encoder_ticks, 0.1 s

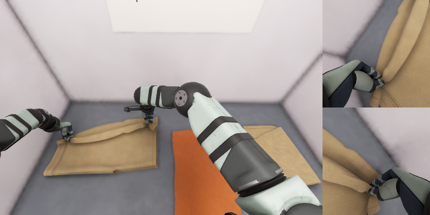R joints 97 -4 33 53 42 -21 -2, 605 -93 866, -35 10 -93, 88 -30 -36, 0, tips 12 32 104, 18 42 106, 4 43 105, -10 39 103. L joints 98 18 21 51 15 -31 -46, 622 282 863, -33 11 -94, -89 30 35, 0, tips 14 -32 104, 18 -43 106, 4 -41 104, -11 -38 102. Torso joints 793. Base. Head -17 49. Camera 131 -22 1523, 63 -20 -75, -29 -96 0
3156,2006,2427,2652,2529,1808,2024,0,12,32,104,18,42,106,4,43,105,-10,39,103,3159,2251,2285,2629,2223,1690,1523,0,14,-32,104,18,-43,106,4,-41,104,-11,-38,102,793,0,0,2048,1853,2602

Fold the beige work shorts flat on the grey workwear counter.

3111,1982,2399,2562,2516,1763,2005,0,19,72,78,15,16,90,5,30,98,-10,39,103,3126,2230,2282,2566,2224,1652,1528,0,19,-71,78,15,-17,91,4,-30,98,-10,-39,102,793,0,0,2048,1852,2603
